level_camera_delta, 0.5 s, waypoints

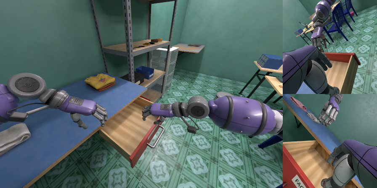R 45 383 309, -33 92 22, -90 -38 21, 43, tips 15 18 125, 22 76 126, 4 76 125, -13 77 121. L -193 324 239, 10 99 2, -98 10 -19, 54, tips 15 -12 124, 22 -81 125, 4 -81 125, -13 -82 122. Base. Head -17 36. Camera 1201, 0 58 81, 100 0 0

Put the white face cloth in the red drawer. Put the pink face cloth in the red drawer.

R465472529496471481504t500498500i500501500m501501500r500501501 L500500500500500500501t500500500i500500500m500501500r500500500 B500500500
